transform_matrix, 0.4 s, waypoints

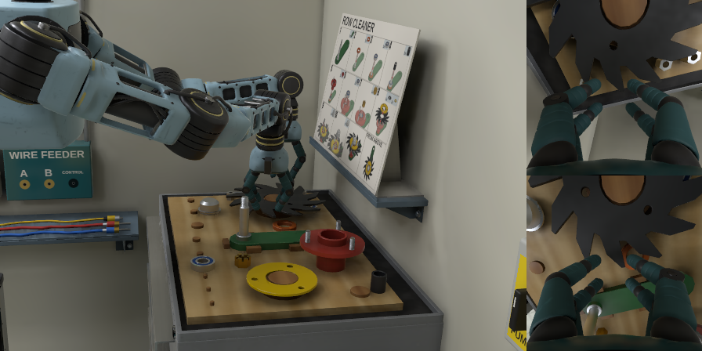R 506 123 81, 4 15 -99, 96 -27 0, 32, tips 19 -24 131, 19 24 131, -19 24 131, -19 -24 131. L 589 339 82, -2 -6 -100, -96 27 0, 32, tips 19 24 131, 19 -25 131, -19 -25 131, -19 25 131. Base. Camera 217 -1198 563, 19 93 -30, 98 -19 4
right matrix: 0.262 0.964 0.043 0.506 0.952 -0.266 0.152 0.123 0.158 0.001 -0.987 0.081; gripper: 0.032; thumb: 0.019 -0.024 0.131; index: 0.019 0.024 0.131; middle: -0.019 0.024 0.131; ring: -0.019 -0.024 0.131
left matrix: -0.267 -0.963 -0.020 0.589 -0.961 0.268 -0.065 0.339 0.068 0.002 -0.998 0.082; gripper: 0.032; thumb: 0.019 0.024 0.131; index: 0.019 -0.025 0.131; middle: -0.019 -0.025 0.131; ring: -0.019 0.025 0.131
base: 0.000 0.000 0.000

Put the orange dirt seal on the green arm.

right matrix: 0.264 0.964 0.037 0.506 0.951 -0.266 0.157 0.126 0.161 -0.006 -0.987 0.047
left matrix: -0.267 -0.963 -0.019 0.590 -0.961 0.268 -0.064 0.340 0.067 0.001 -0.998 0.048; index: 0.019 -0.024 0.131; middle: -0.019 -0.024 0.131; ring: -0.019 0.024 0.131
